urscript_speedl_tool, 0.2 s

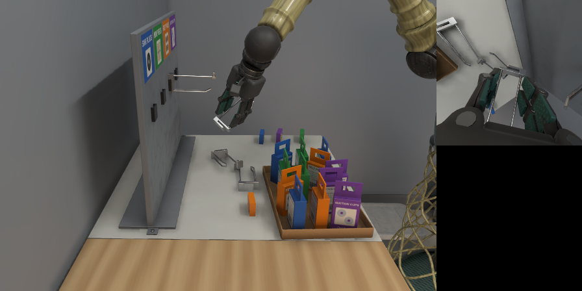R 33 348 1066, -31 87 37, -66 -48 57, 45. Camera 522, 0 38 92, 100 1 0

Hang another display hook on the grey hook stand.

speedl(in_tool([0.174, 0.096, -0.187, -1.33, -0.45, 0.57]), a=5)
rq_move(178)
